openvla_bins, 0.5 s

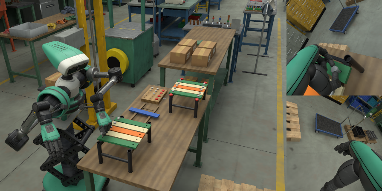R -418 261 1355, 2 87 49, 52 41 -75, 96, tips 15 -12 123, 21 106 124, 4 106 125, -13 107 122, -28 104 102. L -241 233 1659, 2 89 45, -46 -40 80, 5, tips 17 -32 107, 18 -60 108, 7 -45 62, -10 -43 56, -22 -42 51. Base. Camera 1179, -2 -88 -48

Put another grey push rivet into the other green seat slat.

128 128 128 128 128 128 255 128 128 128 128 128 128 128 128 128 128 128 128 128 128 128 128 141 136 128 128 128 0 128 128 128 128 128 128 128 128 128 128 128 128 128 128 128 128 128 128
